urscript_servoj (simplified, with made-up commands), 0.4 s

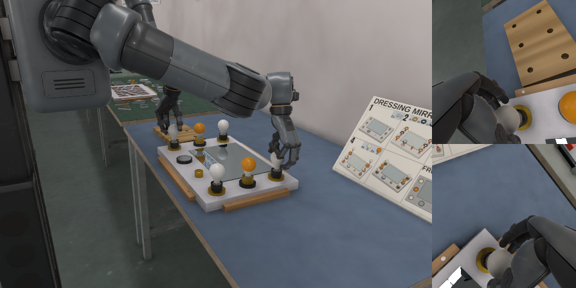R joints 58 35 -66 81 61 -95 135, 606 -118 105, -13 38 -91, 11 -91 -40, 54, tips 17 12 124, 27 82 125, 6 82 125, -13 40 66. L joints 111 66 -146 133 84 -50 -172, 395 260 110, 9 -34 -94, 38 -86 35, 54, tips 17 -11 124, 27 -82 125, 6 -82 125, -13 -40 67. Torso joints 740. Base. Camera 19 -869 507, 41 84 -36, 90 -44 1
right: servoj([1.0060, 0.6082, -1.1476, 1.4061, 1.0641, -1.6595, 2.3524])
right: rq_move(113)
right: set_thumb([0.017, 0.012, 0.124])
right: set_index([0.027, 0.082, 0.125])
right: set_middle([0.006, 0.082, 0.125])
right: set_ring([-0.013, 0.040, 0.066])
left: servoj([1.9421, 1.1446, -2.5492, 2.3266, 1.4587, -0.8799, -3.0072])
left: rq_move(113)
left: set_thumb([0.017, -0.011, 0.124])
left: set_index([0.027, -0.082, 0.125])
left: set_middle([0.006, -0.082, 0.125])
left: set_ring([-0.013, -0.040, 0.067])
set_torso([0.740])
set_base([0.000, 0.000, 0.0000])

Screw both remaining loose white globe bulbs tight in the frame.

right: servoj([1.0021, 0.6102, -1.1477, 1.4118, 1.0624, -1.6593, 2.3563])
right: rq_move(144)
right: set_thumb([0.017, 0.018, 0.124])
right: set_index([0.027, 0.076, 0.125])
right: set_middle([0.006, 0.076, 0.125])
right: set_ring([-0.013, 0.040, 0.067])
left: servoj([1.9450, 1.1466, -2.5496, 2.3282, 1.4602, -0.8815, -3.0087])
left: rq_move(143)
left: set_thumb([0.017, -0.016, 0.124])
left: set_index([0.027, -0.075, 0.125])
left: set_middle([0.006, -0.074, 0.125])
set_base([0.000, 0.000, -0.0002])
